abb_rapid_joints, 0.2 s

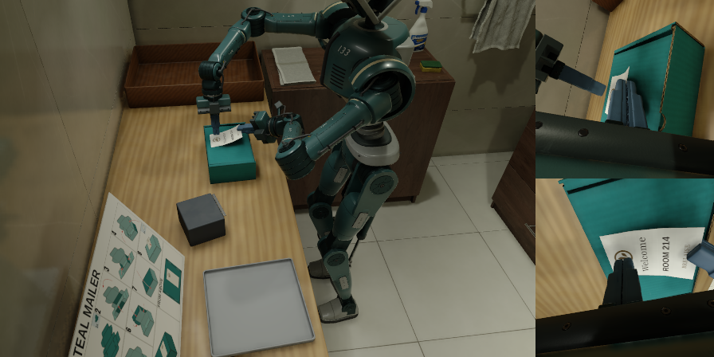R joints 90 20 -101 80 -81 69 -36, 511 -28 114, -2 21 -98, -100 -6 1, 0. L joints 69 28 -112 123 -17 -66 22, 423 -31 111, 78 -51 -36, -43 -2 -90, 0. Torso joints 486. Base. Camera 505 1235 986, -10 -75 -66, -99 13 1
T_ROB_R: MoveAbsJ [89.7,19.8,-101.3,79.6,-80.7,68.8,-35.6], vmax, fine, tool0;
T_ROB_R: g_MoveTo 0.0;
T_ROB_L: MoveAbsJ [69.1,28.2,-112.1,123.3,-16.9,-66.1,22.0], vmax, fine, tool0;
T_ROB_L: g_MoveTo 0.3;
Set_torso [485.9];
Set_base [0.0,0.0,0.0];

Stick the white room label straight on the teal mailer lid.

T_ROB_R: MoveAbsJ [88.3,19.7,-102.0,79.4,-81.8,67.3,-35.6], vmax, fine, tool0;
T_ROB_R: g_MoveTo 4.8;
T_ROB_L: MoveAbsJ [67.7,28.0,-112.6,122.3,-18.6,-66.0,22.5], vmax, fine, tool0;
T_ROB_L: g_MoveTo 2.1;
Set_base [-0.1,0.1,0.0];
